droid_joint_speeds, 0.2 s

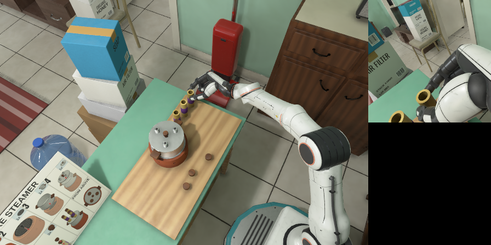R joints 37 32 93 87 38 -57, 781 -294 113, 62 56 -55, 67 -74 -1, 14, tips 21 40 177, 22 89 179, 9 62 105, -14 57 93, -30 55 85. Torso joints 361. Camera 356 289 1090, 32 -38 -87, -82 -57 -5

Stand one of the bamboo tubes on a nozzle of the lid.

[0.00, 0.00, 0.00, 0.00, 0.00, 0.00, 1.00, 0.008, 0.037, -0.013, 0.009, -0.034, -0.017, 0.002, -0.002, -0.014, 0.000, -0.001, -0.013, -0.001, 0.005, -0.014, 0.000]
